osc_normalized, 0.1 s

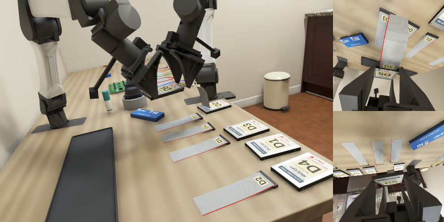R 298 69 924, -22 60 -77, -94 -34 1, 69. L 263 174 924, 16 -49 -86, 94 34 -2, 61. Camera 876 78 1104, -92 5 -39, 11 98 -15

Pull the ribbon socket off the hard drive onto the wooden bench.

[0.000, 0.000, 0.000, 0.000, 0.000, 0.000, -0.57, 0.005, -0.012, -0.012, 0.000, 0.000, 0.000, -0.63]
